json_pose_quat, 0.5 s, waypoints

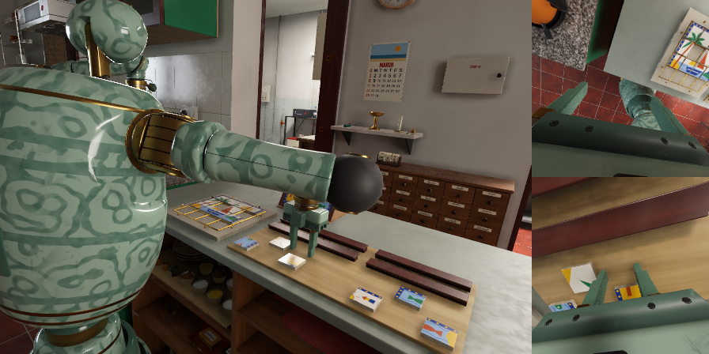R 401 -373 26, 0 0 -100, -13 -99 0, 46. L 400 304 294, 0 0 -100, 0 -100 0, 110. Base. Camera -278 -662 413, 82 50 -26, 53 -84 6
{"right": {"position": [0.401, -0.373, 0.026], "rotation": [0.001, -0.998, 0.063, 0.001], "gripper": 0.046}, "left": {"position": [0.400, 0.304, 0.294], "rotation": [0.000, 1.000, 0.001, 0.000], "gripper": 0.110}, "base": [0.000, 0.000, 0.000]}

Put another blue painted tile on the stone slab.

{"right": {"position": [0.394, -0.373, 0.049], "rotation": [0.001, -0.998, 0.063, 0.000], "gripper": 0.059}}
